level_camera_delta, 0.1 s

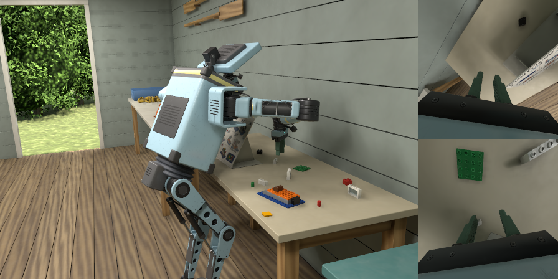R 356 528 1877, 0 100 0, -55 0 -84, 49. L 148 289 2332, 26 95 17, -64 30 -70, 24. Base. Camera 615, -1 23 97, 100 4 0

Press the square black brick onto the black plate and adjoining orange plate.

R485500559500494500500 L500500500 B500500500
